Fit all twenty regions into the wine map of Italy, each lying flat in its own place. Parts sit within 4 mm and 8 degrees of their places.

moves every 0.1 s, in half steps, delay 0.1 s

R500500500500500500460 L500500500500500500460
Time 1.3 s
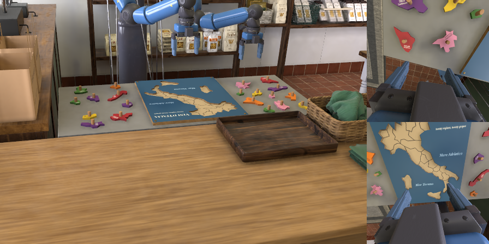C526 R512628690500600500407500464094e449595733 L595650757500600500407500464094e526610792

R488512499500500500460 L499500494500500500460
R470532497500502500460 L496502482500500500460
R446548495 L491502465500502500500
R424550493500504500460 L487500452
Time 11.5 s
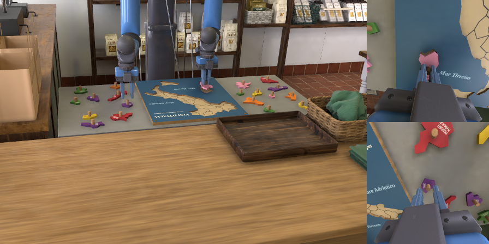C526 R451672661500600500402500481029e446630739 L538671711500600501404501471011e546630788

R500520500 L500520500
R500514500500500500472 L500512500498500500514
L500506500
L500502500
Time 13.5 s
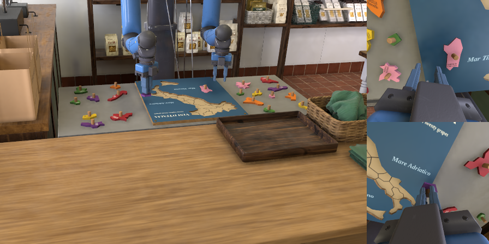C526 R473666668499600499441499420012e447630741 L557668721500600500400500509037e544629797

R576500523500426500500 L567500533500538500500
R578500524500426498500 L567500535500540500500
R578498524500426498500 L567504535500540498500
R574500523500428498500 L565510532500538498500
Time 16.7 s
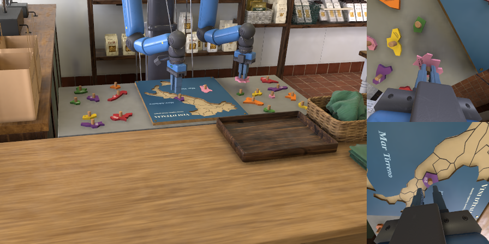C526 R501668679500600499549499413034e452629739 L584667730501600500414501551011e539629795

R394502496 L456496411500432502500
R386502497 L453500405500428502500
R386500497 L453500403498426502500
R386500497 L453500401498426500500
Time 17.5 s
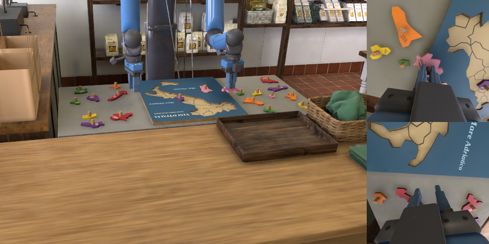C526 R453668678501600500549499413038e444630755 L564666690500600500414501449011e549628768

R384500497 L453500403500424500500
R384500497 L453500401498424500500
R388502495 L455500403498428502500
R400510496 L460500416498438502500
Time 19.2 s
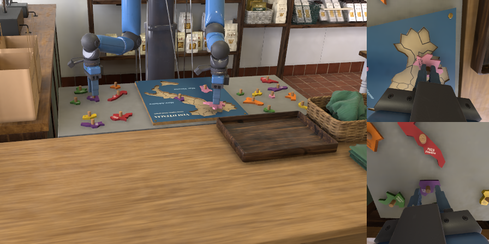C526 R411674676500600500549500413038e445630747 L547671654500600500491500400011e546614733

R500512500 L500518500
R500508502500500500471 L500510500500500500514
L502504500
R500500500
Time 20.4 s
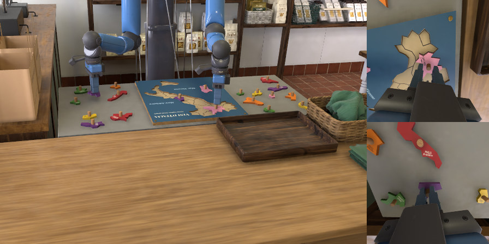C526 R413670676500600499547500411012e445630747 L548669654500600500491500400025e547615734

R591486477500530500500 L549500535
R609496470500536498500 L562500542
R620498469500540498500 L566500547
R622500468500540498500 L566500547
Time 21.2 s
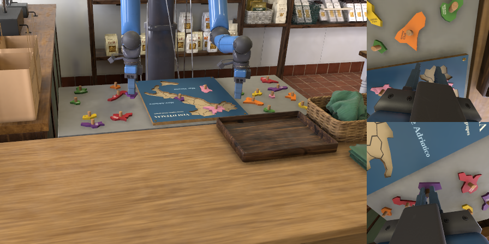C526 R458666664499600500496500400012e446630739 L573668672500600500490500400037e555622749

R620500467498540498500 L566500547
R620500467498540498500 L566500547
R620500467500540498500 L566500547
R620498465500540498500 L566500545
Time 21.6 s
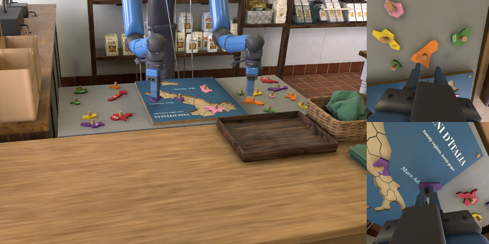C526 R484666657499600500467499406012e454628728 L587668682500600500491500400037e558624755

R620498465500540498500 L564500544
R620500465500542498500 L564500546
R620500465498542498500 L566504547
R616498467498540498500 L564508544
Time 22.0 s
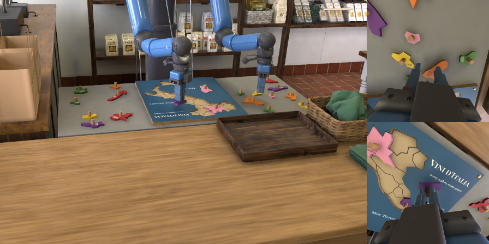C526 R511666650499600501439500420012e467621714 L602668692500600500491500400037e561625759

R601498472500534498500 L556512540
R583500476500528498500 L545512532
R558504484498520498500 L530510523
R535506489498512500500 L519506514
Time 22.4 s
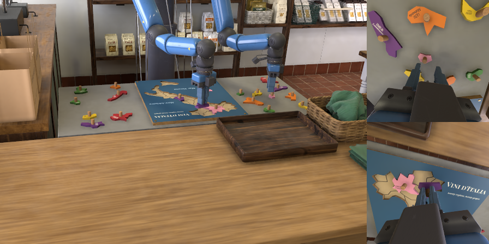C526 R533666644499600501421500439012e481611704 L614671701500600500491500400037e565625762

R515504493500506500500 L509502507
R504500496
hold
hold
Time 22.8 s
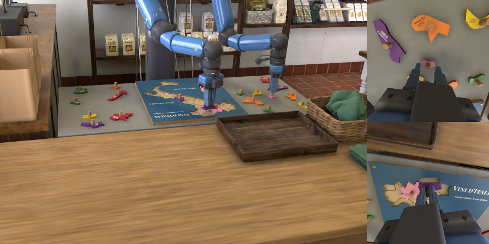C526 R538667642499600500417500444012e485607702 L617672703500600500491500400037e565625762

R498516500 L500512500500500500491
R496532498 L500522500
R498532498 L500522500
R500526500 L500518500
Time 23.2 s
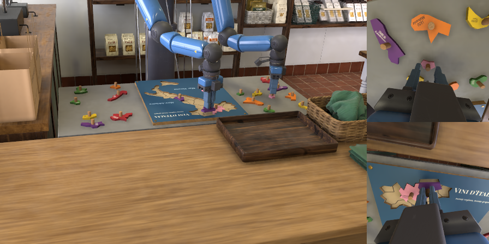C526 R538671642499600500418500443012e485607701 L617674703500600500491500400037e565625763

R500518500 L498512500
R500512500500500500514 L498508502500500500472
hold
hold
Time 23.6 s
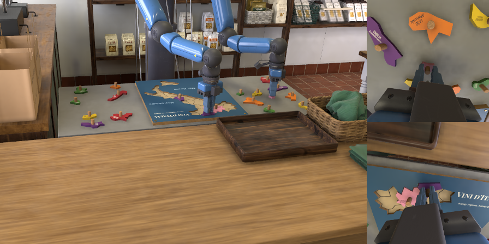C526 R538675642499600500418500443012e486607701 L617677702500600500491500400014e565625763

hold
hold
hold
R500496500 L500498500
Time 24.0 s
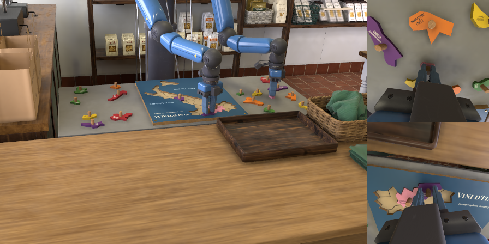C526 R538675642499600500418500443026e486607701 L617677703500600500491500400011e565625763

R500480500 L500486500
R498464500 L498470500
R488466499 L490460499500502500500
R476476496500500500512 L476458498500504500500
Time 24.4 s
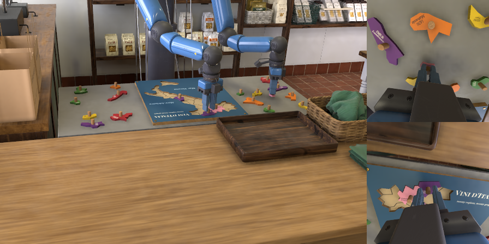C526 R538671642499600500418500443026e485607701 L617674702500600500491500400011e565625763

R455488488 L454466494500508500500
R433496481 L433474489500510500500
R408500477 L407486485500514500500
R390500471 L385496483500516502500
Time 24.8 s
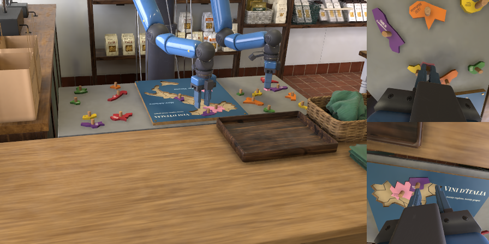C526 R528668639499600500418500443038e480611702 L607667701501600500485500401011e561626764

R380500468 L377498482500518502500
R379500468 L377498482500518502500
R379500468 L377500480500518502500
R380500468 L377502480500518502500
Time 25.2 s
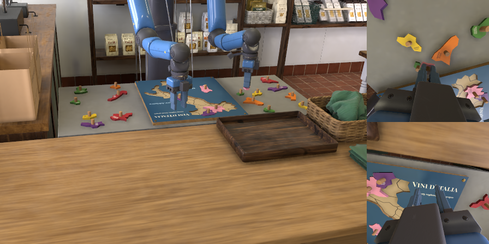C526 R503668632500600500418500443038e467616703 L582666697501600500472500404011e552628769

R383500467 L377502480500518502500
R380500468 L377500480500518502500
R380498468 L377500480500520502500
R380500468 L377500482500520502500
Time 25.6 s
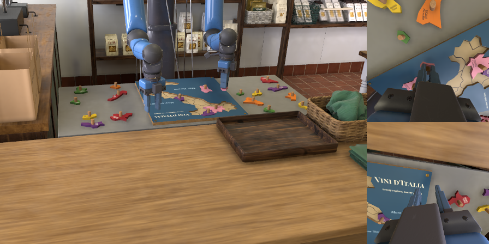C526 R477668625500600500418500443038e457618702 L555666693501600500459500409011e547629769

R381500466 L377500480500518500500
R380500468 L377500480500518502500
R380498468 L377500480500518502500
R384500469 L379500480500518502500
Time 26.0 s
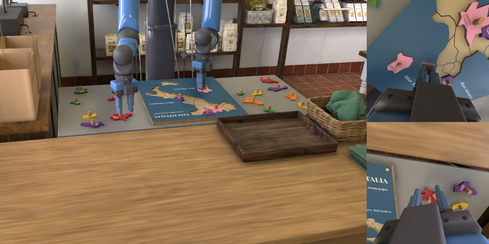C526 R450668618500600501418500443038e447616697 L528666689501600500447501416011e542628765

R398508472 L393498482500516502500
R418516478 L413500486500512502500
R443514486 L439504488500508502500
R465508491 L463506492500506502500
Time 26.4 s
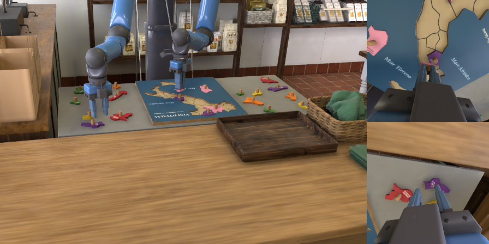C526 R428670612500600501418500443038e438611691 L505666685501600500437501422011e534625757

R482504494 L482504498
hold
hold
hold
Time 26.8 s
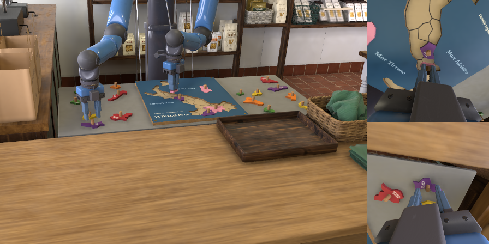C526 R423672610500600500418500443038e436609689 L500668684500600500435500424011e532624755

R502512500500500500491 L500516500
R502522500 L498532500
R500522500 L498532500
R500518500 L500526500
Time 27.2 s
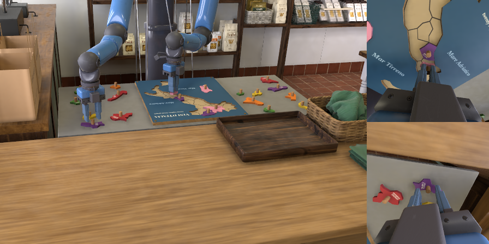C526 R423674610500600501418500443038e436609689 L500671684500600500435500424011e532624756

R500512502 L502518500
R500506500500500500472 L502512500500500500514
hold
R500500500
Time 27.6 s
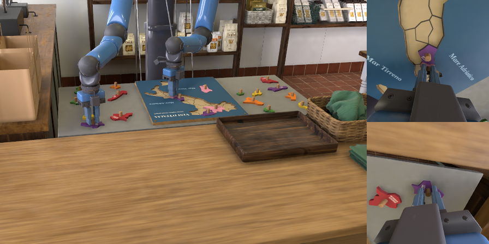C526 R423677610500600501418500443015e436609688 L500675684500600500435500424011e533624756

hold
hold
hold
R500498502 L500496500
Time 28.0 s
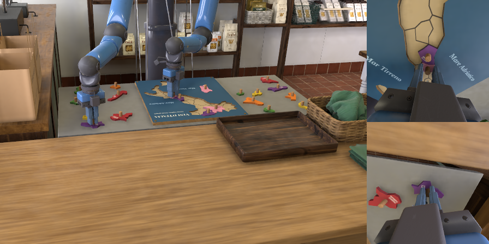C526 R423677610500600501418500443012e436608688 L500676684500600500435500424025e533624756

R500486502 L500480500
R502472502 L502464500
R507462511500504500500 L512464503
R514458523500510500500 L524476506500498500512
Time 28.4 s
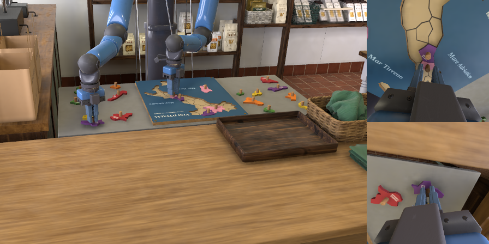C526 R423674611500600500418500443012e436609689 L500672684500600500435500424025e533624756

R524464541500520500500 L543488512500496500500
R536474562500528500500 L565496516500496500500
R552486587500540500500 L590498523500494500500
R564496607502548500500 L610500529500490498500
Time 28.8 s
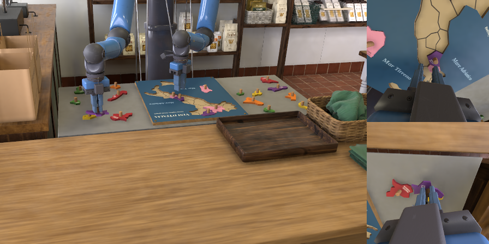C526 R428667619499600500410499455012e439616698 L509668686500600500437500423028e536626760

R569500615502552498500 L618500531500490498500
R567500617500554498500 L620500530500492500500
R567502615500554500500 L620500530500492500500
R567502615502554500500 L618500529500490498500
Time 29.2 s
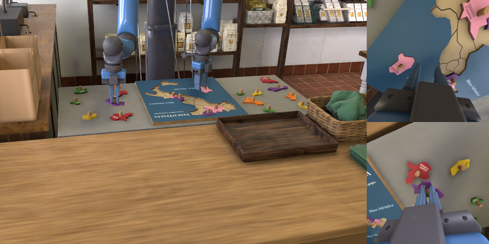C526 R442666643500600499400500492012e444626721 L534668693499600500442500419037e544629769

R567502615502554498500 L618500529500490498500
R567502615502554498500 L620500530500490498500
R569502615502554498500 L620500530500490498500
R569500615500554498500 L620500530500492498500
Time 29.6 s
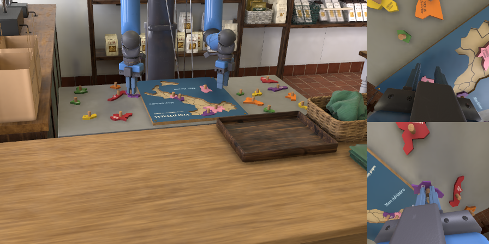C526 R457666668499600500405499532012e446630744 L560668699499600500448499414037e547630776

R567500615500554498500 L620500530500492498500
R565502613502552498500 L616502529500490498500
R557502598502546498500 L602510524502492498500
R546502581502538498500 L585516518502494498500
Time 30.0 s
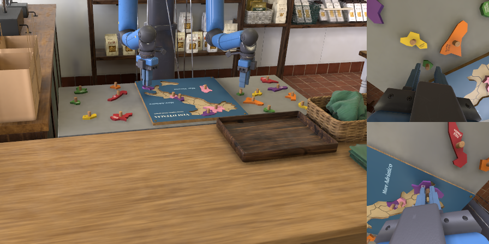C526 R471666693499600500425500567012e437628762 L586668706499600500454499411037e551629775

R535506558502526498500 L561516514500496496500
R523510536500516498500 L539510508
R510506517500510498500 L518504502500498498500
R503502506
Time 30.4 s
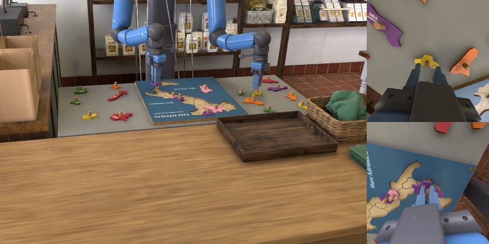C526 R479667706500600500441500581012e429627766 L600672710500600500457500410037e554629773

L500500500
hold
hold
hold
R500516498 L500512500500500500491
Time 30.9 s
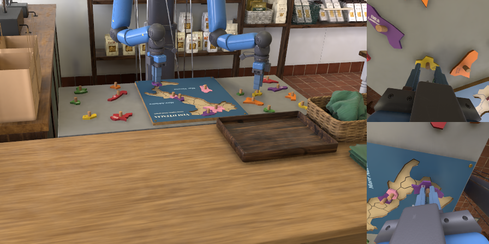C526 R479667707500600500443500582012e428626766 L600672710500600500458500409037e554629773

R500532498500498500500 L500522500
R498532500 L500522500
R498524502 L500516500
R500518502500502500500 L500512500
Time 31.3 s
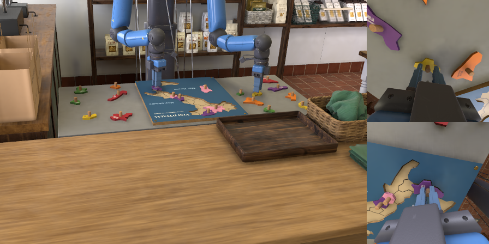C526 R479673707500600500442500581012e428626767 L600676709500600500458500409028e554629774

R500512500500502500514 L500508502500500500472
R500506500 L500504500
hold
hold
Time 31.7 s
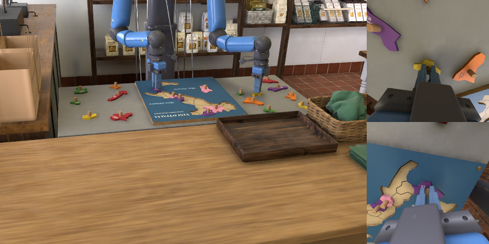C526 R479675707500600500443500582012e428626767 L600677710500600500458500409012e554629774

hold
hold
R500496500 L500498500
R500480500 L500486500
R498464500 L498472500
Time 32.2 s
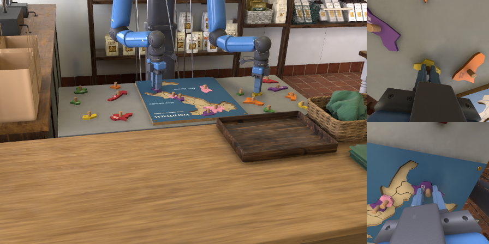C526 R479675707500600500443500582026e428626767 L600677710500600500458500409011e554629774

R493466493 L490462499500504500500
R481476486500500500512 L476458496500510500500
R466488477 L454464494500518500500
R449496465 L433474489500528500500
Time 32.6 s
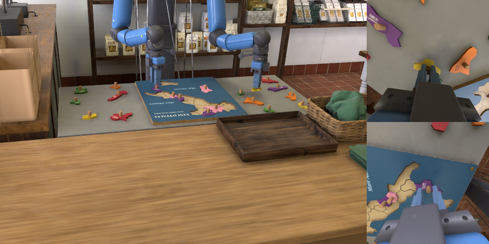C526 R477669706500600500442500582026e429626767 L598670709501600500454500411011e554629774

R428500451 L405486485502538502500
R411500441 L385496481502546502500
R403500438 L377500480500550502500
R403500438 L377502480500550502500
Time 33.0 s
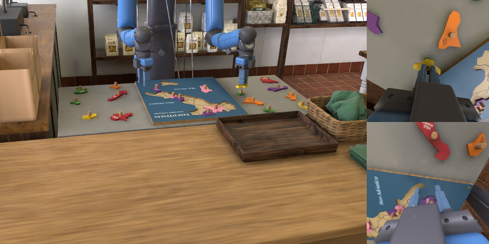C526 R463668696501600501443500582038e438627769 L578666706501600501432501427011e549630777

R401500440 L375500480500550502500
R399500444 L375500480500552502500
R397500448 L375500480500552502500
R396500450 L376500478500550502500
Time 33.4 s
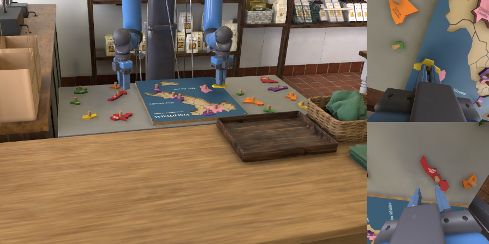C526 R441668683501600501443500582038e446629759 L551666701501600500409501458011e546630778

R394500452 L376500478500550502500
R394500454 L376500478500550502500
R394500458 L376500478500550502500
R395502462 L379500480500550502500
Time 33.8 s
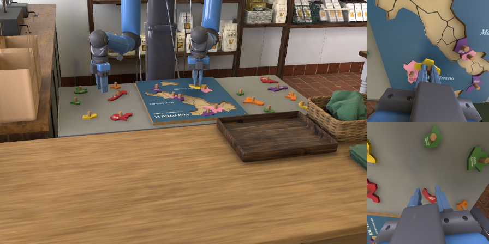C526 R418668672501600501443500582038e444630744 L524666697501600500400501495011e542629771

R407508467 L393500482500544502500
R424516475 L413500486500536502500
R445516483 L439504490500524502500
R467510491 L463506492500516502500
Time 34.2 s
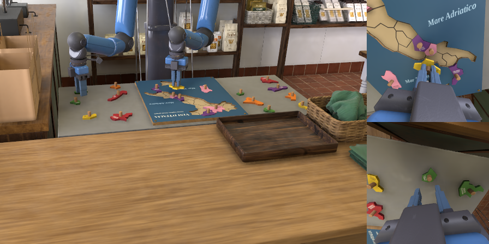C526 R398670665501600501443500582038e437629732 L501666693501600500404501528011e535627763

R484504496 L482504496
hold
hold
hold
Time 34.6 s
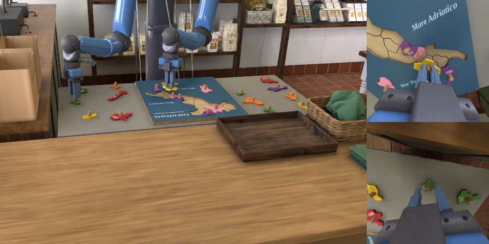C526 R393672664501600501442500582038e435628730 L496667692500600500406500535011e533626761

hold
hold
R500510500500500500491 L500516500
R500520500 L500532500500498500500
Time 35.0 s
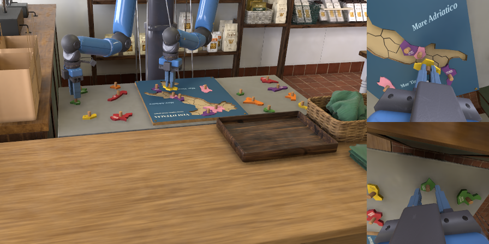C526 R393672664500600500443500582038e435628730 L496668692500600500406500534011e533626761

R502522500 L500534502
R500518500 L500526502
R500512500 L500518500
R500508500500500500472 L502512500500502500514
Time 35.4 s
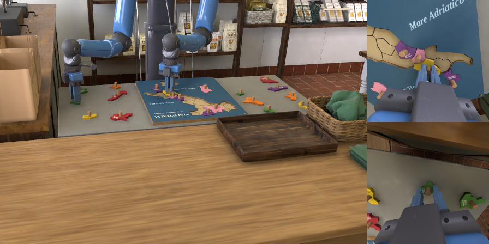C526 R394677664500600501443500582029e435628731 L496674692500600500406500534011e533626762

hold
hold
hold
L500500500
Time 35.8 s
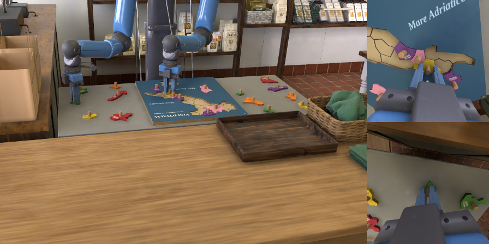C526 R394677664500600501443500582012e435628731 L496675692500600500406500534025e533626762

hold
R500498500 L500496500
R500486500 L500480500
R502470500 L502464500
R510462501500502500500 L508466497500498500500
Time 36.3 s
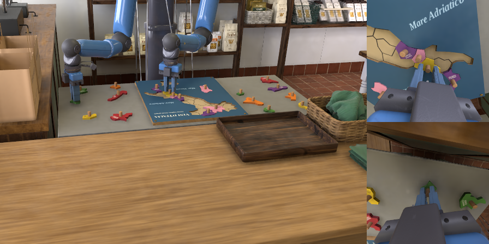C526 R394675664500600501443500582012e435628731 L496673692500600500406500534025e533626762

R524460504 L519476494500496500512
R544464506500504500500 L537486490500492500500
R564474506500506500500 L556496485500490500500
R592486507500508500500 L579500477500486500500
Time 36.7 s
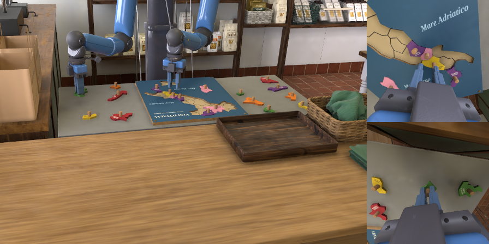C526 R401667664500600500445500583012e437629732 L502668690500600500405500530034e534626761

R610496509500510500500 L597500473500482500500
R617500511500510498500 L603500472500480500500
R619500512500510498500 L603500472500480498500
R617500511500510498500 L601500470500482498500
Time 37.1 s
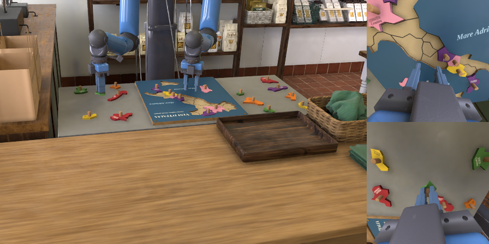C526 R424666666499600500451499587012e443630739 L523668685499600500401499517037e540627761

R617500511500510498500 L601500470500482498500
R618500509500510498500 L601498470498480498500
R618500509500512498500 L601498470498480500500
R620500510500512498500 L601500470500480500500
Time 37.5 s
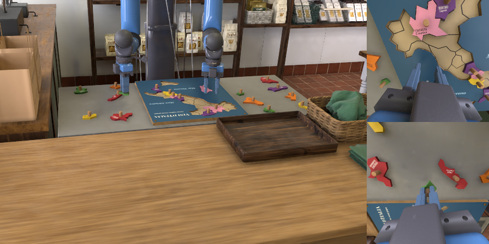C526 R450666669499600500458499591012e445630745 L545668678500600500400500503037e545626757

R620502510500510498500 L601500470500480498500
R620502510500510498500 L601498470500480498500
R618500509500510498500 L601498470500482498500
R618500509500510498500 L601500470498482498500
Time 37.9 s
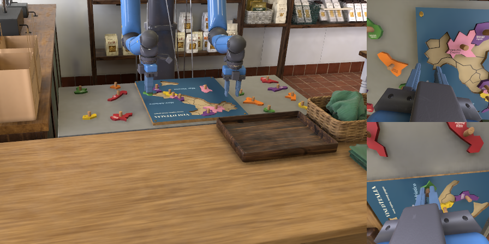C526 R476666671499600500465499594012e447630743 L568668672500600501401500488037e552623750

R620498510500510496500 L601500470498480500500
R622498510500512498500 L603500472500480500500
R618500509500512498500 L599502471500482498500
R602500508500508498500 L587508474500484498500
